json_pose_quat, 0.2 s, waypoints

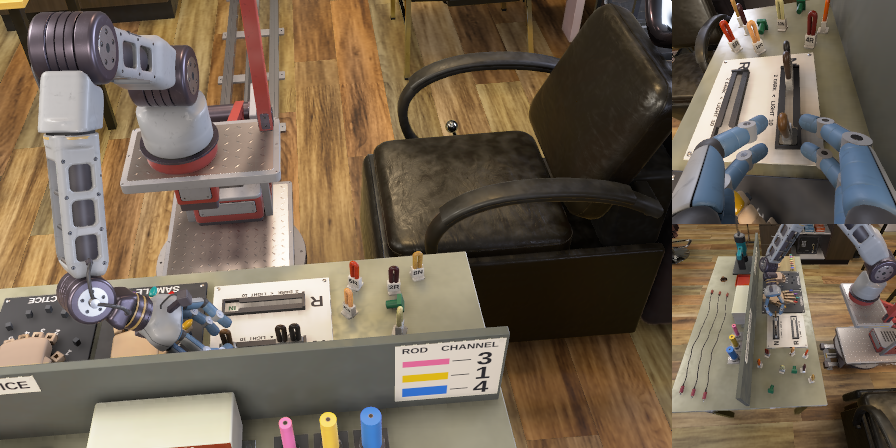R 814 108 44, -12 70 -70, 99 6 -11, 34, tips 18 -25 147, 18 25 147, -18 27 146, -18 -28 146. Camera 1620 322 1077, -72 1 -69, 6 100 -5
{"arm": {"position": [0.814, 0.108, 0.044], "rotation": [0.315, -0.648, -0.657, -0.224], "gripper": 0.034, "thumb": [0.018, -0.025, 0.147], "index": [0.018, 0.025, 0.147], "middle": [-0.018, 0.027, 0.146], "ring": [-0.018, -0.028, 0.146]}}

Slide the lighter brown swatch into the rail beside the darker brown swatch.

{"arm": {"position": [0.811, 0.109, 0.044], "rotation": [0.297, -0.708, -0.595, -0.237], "index": [0.018, 0.025, 0.146], "middle": [-0.018, 0.026, 0.147], "ring": [-0.018, -0.026, 0.147]}}
